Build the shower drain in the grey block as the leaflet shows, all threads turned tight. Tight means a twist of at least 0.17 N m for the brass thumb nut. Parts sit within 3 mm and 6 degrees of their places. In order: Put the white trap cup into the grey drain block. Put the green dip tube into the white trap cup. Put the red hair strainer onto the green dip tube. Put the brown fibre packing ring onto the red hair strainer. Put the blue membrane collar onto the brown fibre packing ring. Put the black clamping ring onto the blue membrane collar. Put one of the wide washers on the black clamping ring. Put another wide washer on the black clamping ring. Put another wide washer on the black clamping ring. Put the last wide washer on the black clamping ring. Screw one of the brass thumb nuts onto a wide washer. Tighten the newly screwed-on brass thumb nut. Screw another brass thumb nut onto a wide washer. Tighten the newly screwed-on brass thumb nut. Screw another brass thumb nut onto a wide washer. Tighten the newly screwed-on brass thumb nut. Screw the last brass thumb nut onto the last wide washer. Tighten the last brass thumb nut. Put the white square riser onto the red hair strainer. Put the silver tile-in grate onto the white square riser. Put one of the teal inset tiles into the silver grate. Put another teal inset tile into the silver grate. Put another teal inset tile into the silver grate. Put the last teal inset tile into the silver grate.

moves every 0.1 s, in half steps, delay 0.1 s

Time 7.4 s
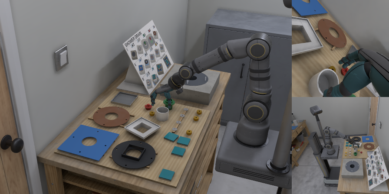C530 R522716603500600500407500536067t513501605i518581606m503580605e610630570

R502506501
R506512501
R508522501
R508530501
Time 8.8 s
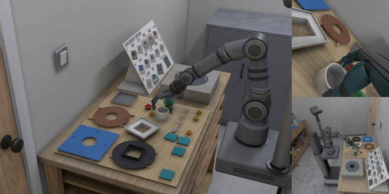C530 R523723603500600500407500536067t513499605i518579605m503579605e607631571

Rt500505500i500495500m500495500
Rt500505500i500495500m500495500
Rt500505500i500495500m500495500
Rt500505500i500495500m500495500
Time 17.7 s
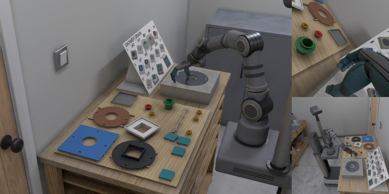C530 R546709647500600501400500507045t513510605i518567605m503568605e605633584

R433504394497468501500i500501500
R440514406499474502500
R453524423500480500500
R469532452500486500500
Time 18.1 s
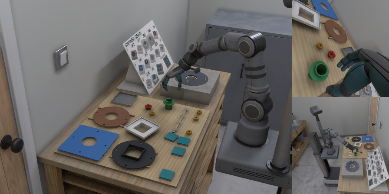C530 R535711629500600500401500489046t512510605i518568605m503569605e605632580

R484534476
R494526493
hold
R500504500
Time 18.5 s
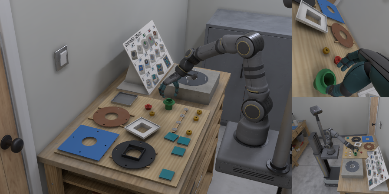C530 R532716624500600500401500484046t512510605i518568605m503569605e604632580

hold
hold
R499512502
R499526502
R501536503
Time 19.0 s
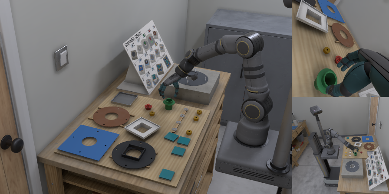C530 R532717624500600500401500484046t512510605i518568605m503569605e603633580

R501534503
R500524500
R500512500
hold
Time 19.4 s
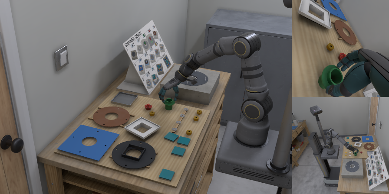C530 R532722624500600500401500484046t512510605i518568605m503569605e601634582

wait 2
Rt500505500i500495500m500495500
hold
Ri500495500m500495500
Rt500504500i500495500m500495500
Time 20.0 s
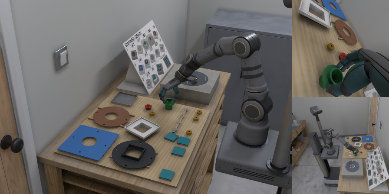C530 R532723624500600500401500484040t512513605i518565605m503566605e601634582

Rt500505500i500495500m500497500
Rt501500500i500495500m500500499
Ri500494500
Rt500503500i500499500m500499500
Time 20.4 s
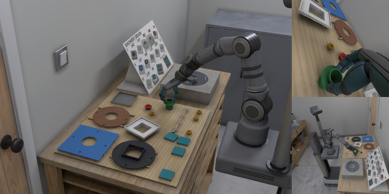C530 R532722624500600500401500484035t512515605i518560606m503564606e601634582

Rt500509499i500497499m500497500
Rt501515497i500494498m500495499
Rt501516497i499491498m500495499
Rt501513497i499490497
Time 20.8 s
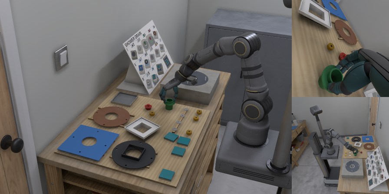C530 R532723624500600500401500484031t512517605i518560606m503561605e601634582

Rt501513497i499488497m500496499
hold
hold
R499496502
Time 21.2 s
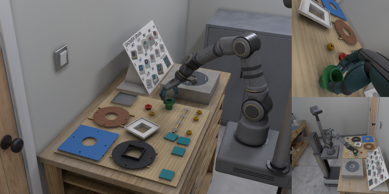C530 R532723624500600500401500484030t512517604i518559605m503560605e601634582

R499490502
R500480500
R500472500
R500458500
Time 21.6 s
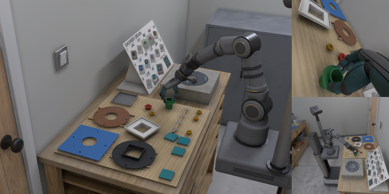C530 R532721625500600500401500484030t512517604i518559605m503560604e602633582

R502444505498500499500
R509432519
R522428536
R537436560
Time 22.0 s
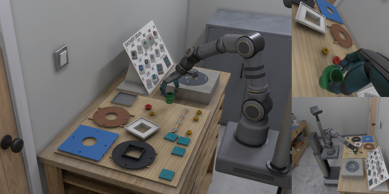C530 R533712625500600500401500484030t512517604i518559605m503560604e604632579

R550446581
R560460598
R565470607500502500500
R568478610
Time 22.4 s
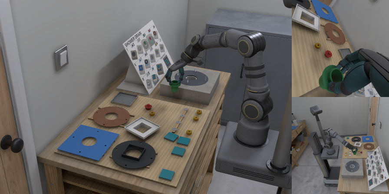C530 R540702638500600499401500484030t512517604i518559605m503560604e605633582

R568480610
R568480610
R567480608
R566488605
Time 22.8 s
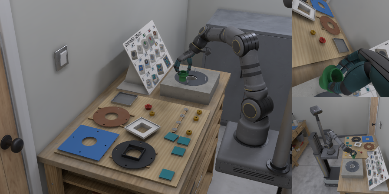C530 R552698657500600499401500485030t512517604i518559605m503560604e602637592

R562498599
R551518583
R536536562
R520544535e494526530
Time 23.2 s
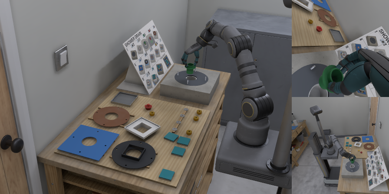C530 R562698674500600499401500485030t512517604i518559605m503559604e601644605

R509544515e492514514
R503530503e493506501
R500516500500502500500
hold
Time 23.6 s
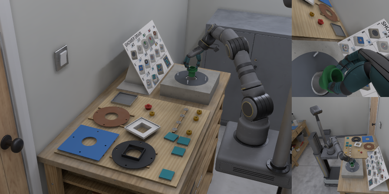C530 R565705679500600499401500485030t512517604i518559605m503559604e600648609

hold
hold
R500502500
R500506500
R500516500
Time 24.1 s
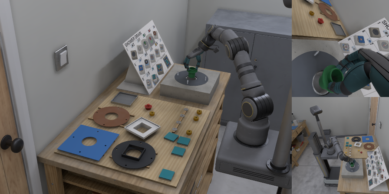C530 R565706679500600499401500486030t512517604i518559605m503559604e600648609

R498524499
R498532499
R498534499
R500532500
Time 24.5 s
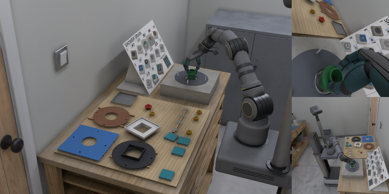C530 R565709679500600499401500486030t512517604i518559605m503559604e600649609

R500526500
R500520500
R498516499
R498512499
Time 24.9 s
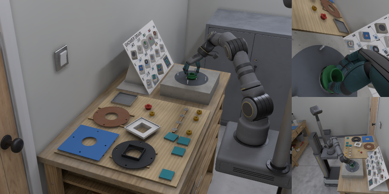C530 R565714679500600499401500486030t512517604i518559605m503559604e599650610

R500510500
R500506500
hold
hold
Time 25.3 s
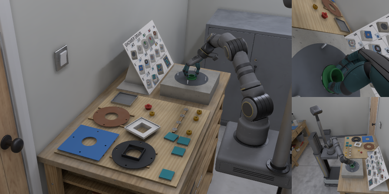C530 R565716679500600499401500486030t512517604i518559605m503559604e599650611

hold
Rt501507499i500494499m500499500
Rt499500500i500499500m500499500
Rt500499500i500501500m500501500
Rt500499500i500502500m500502500
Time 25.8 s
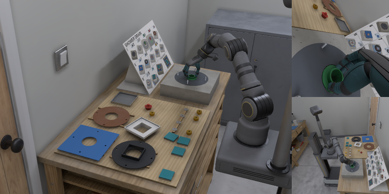C530 R565717679500600499401500486032t512516605i518560605m503560605e599650611

Rt500499500i500502500m500503500
Rt500498500i500503500m500503500
Rt500494500i500507500m500506500
Rt501495500m500506500
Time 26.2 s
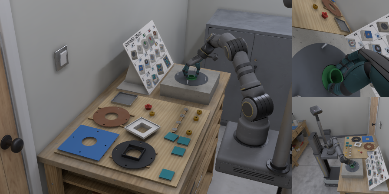C530 R565717679500600499401500486036t512514605i518563606m503563605e599650611

hold
hold
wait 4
R500488500t500506500i500494500m500495501
R500476500i500489500m500489501
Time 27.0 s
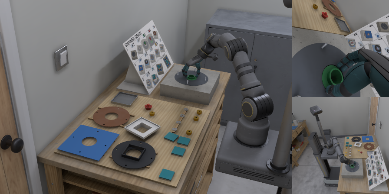C530 R565717679500600499401500486046t513510605i518568606m503568605e599650611

R500466500t500506500i500495500m500490500
R498464499t500505500i500494500m500494500
R492466494t500504500
R481470483500498500500t500504500
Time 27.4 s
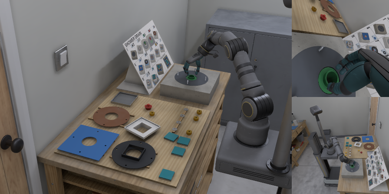C530 R565712679500600499401500486031t513516605i518561606m503558605e600649610

R460478463502496501500i500497499m500499499
R438490442500494500500t500506499i499495499m500497499
R422504424500490500500t500502500i499500500m501500500
R410512415500488500500i500502500m500501500
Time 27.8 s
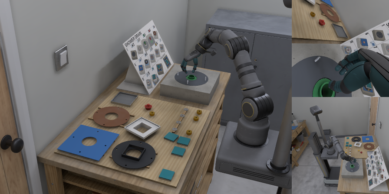C530 R559708673500600500401500484024t513520605i518556605m503557605e599646605

R405518408500486500500
R403518408500486500500
R403520408500484500500
R403518408500484500500
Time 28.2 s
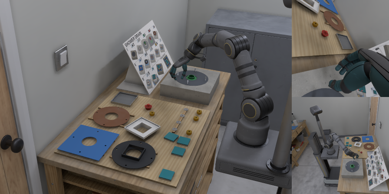C530 R544711658500600500403500477024t513521605i518558605m503558605e596642597

R403520408500484500500
R403520408500486500500
R403520408500486500500
R405520408500486500500
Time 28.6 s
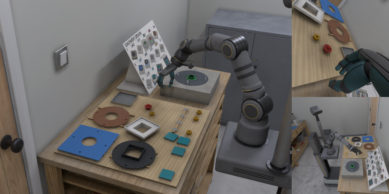C530 R527714642500600500405500468024t513521605i518558605m503558605e592641592

R410522415500488500500e463512480
R421524426500490500500e464514482
R444528447e470514489
R466526468
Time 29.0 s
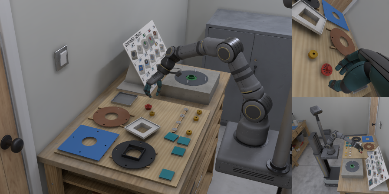C530 R512718626501600500408501461024t513521605i518558605m503558605e586642589

R484518487
hold
R498502499
hold
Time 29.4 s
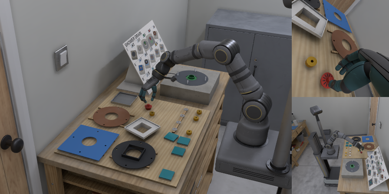C530 R507721622501600500408500460024t513521605i518558605m503558605e584644588

hold
R501510503
R501522503
R501532503499498502500
R502532501
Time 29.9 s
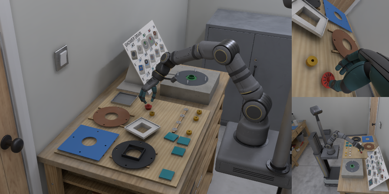C530 R507723622500600500408500460024t513521605i518558605m503558605e583644589

R502522501
hold
R500504500
hold
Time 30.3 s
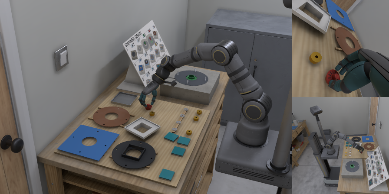C530 R507727622500600500409499459024t513521605i518558605m503558605e583645590

hold
Rt500503500i500498500m500498500
Rt500506500i500496500m500496500
Rm500496500
Rt500505500i500496500m500496500
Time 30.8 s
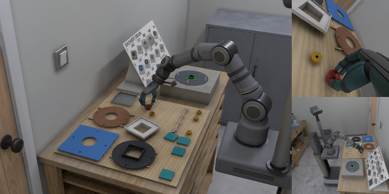C530 R507728622500600500409499459020t513524605i518556605m503556605e583645590

Rt500505500i500496500m500496500
Rt500505500i500496500m500496500
Rt500505500i500496500m500495500
Rt500505500i500496500m500495500
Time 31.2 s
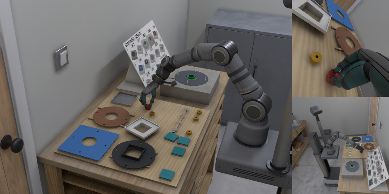C530 R507728622500600500409499459009t513530605i518551605m503551605e583645590

Rt500501500i500496500m500495500
Rt500504498i500499499m500500499
Rt500509497i499497499m501499499
Rt501513495i499495498m501499498
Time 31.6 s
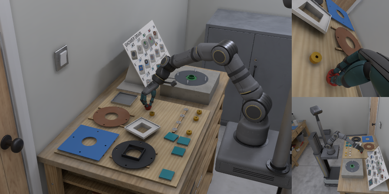C530 R507727622500600500409499459006t513530605i518549605m503548606e583645590

Rt500510497i499495498
Rt500506498i500496499
hold
hold
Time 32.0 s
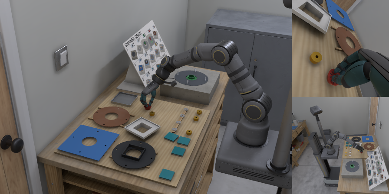C530 R507728622500600500409499459004t513533604i517549605m504550605e583645590

R499494502i500496498
R499488502
R499480502
R502472501
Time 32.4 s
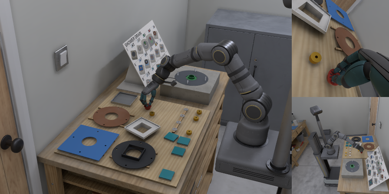C530 R507727622500600500409499459005t513533604i518549605m504550605e583645590

R505458504500504500500
R512446512500508500500
R534442532498514499500
R559444556498522499500
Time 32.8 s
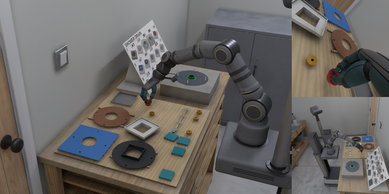C530 R508721623500600500408500461005t513533604i518549605m504550605e585643588

R582454577500528500500
R595464587500534500500
R601472594500540500500
R603476595500542500500
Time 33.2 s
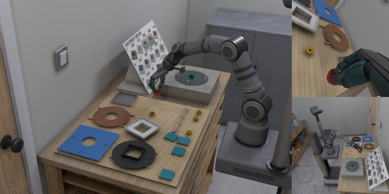C530 R520712635499600500403499475005t513533604i518549605m504550605e592639588

R602478597501544498500
R602478597501544498500
R602478597501544498500
R603478595500544500500
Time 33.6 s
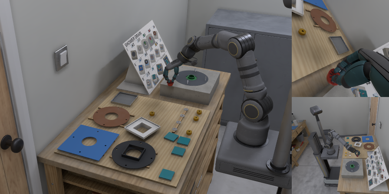C530 R538708651500600500400500501005t513533604i518549605m504550605e598637589

R603480595500542500500
R599484593500538500500
R590494585500532500500
R574508569501524498500t501506498m500497499
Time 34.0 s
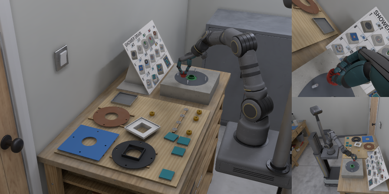C530 R555705668499600500403499526005t513533604i518549605m504550605e601637592

R551522548501516498500
R526530526
R509524510500504500500
hold
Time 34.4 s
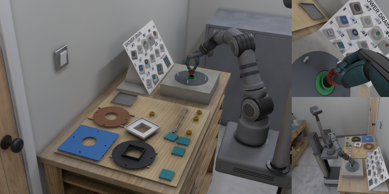C530 R565707678500600500407500537004t513533604i518549605m504550605e602639597

hold
hold
R498500499
hold
R500502500e492500499
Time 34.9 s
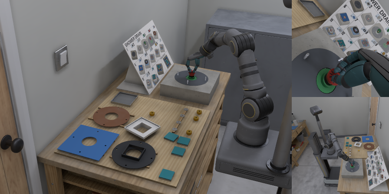C530 R566709678500600500407500538004t513533604i518549605m504550605e602640597

R499506502
R499508502
R500510500
R500512500
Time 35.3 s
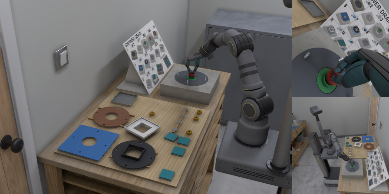C530 R566710678500600500407500537004t513533604i518549605m504550605e600640597

R500516500
R500518500
R500516500
R498510499
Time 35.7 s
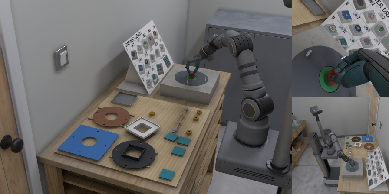C530 R566713678500600500407500537004t513533604i518549605m504550605e600640598

hold
hold
hold
Rt501505498i500498499
Rt500502500i500499500m500499500
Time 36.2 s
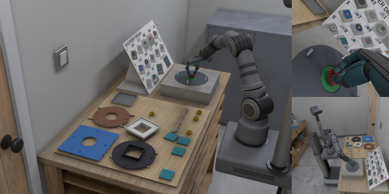C530 R566714678500600500407500537004t513533604i518549605m504550605e600640598

Rt500499500i500501500m500501500
Rt500499500i500501500m500502500
Rt500498500i500502500m500502500
Rt500497500i500503500m500503500
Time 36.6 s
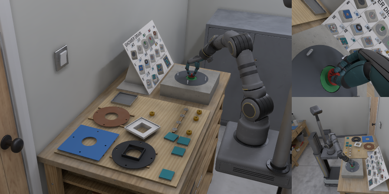C530 R566714678500600500407500537008t513531605i518551605m504551605e600640598

Rt500493500i500506500m500506500
Rt500490500i500507500m500507500
Rm500505500
Rt499495500m500502500
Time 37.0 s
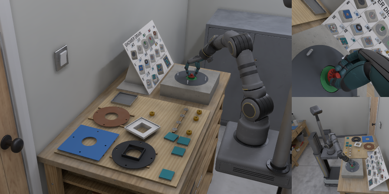C530 R566714678500600500407500537021t513524605i518557605m504558605e600640598

Ri499501500
hold
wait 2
R500490500t500494500i500505500m500505500
R500480500t500489500i500511500m500511500
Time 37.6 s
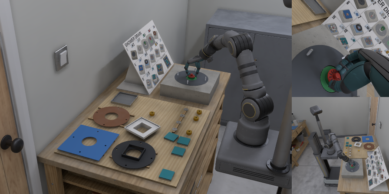C530 R566714678500600500407500537026t513520605i517559605m504559605e600640598

R494462498t500484500i500516500m500516500
R487454490t500485500i500514500m500515500
R465458470i500509500
R442470448
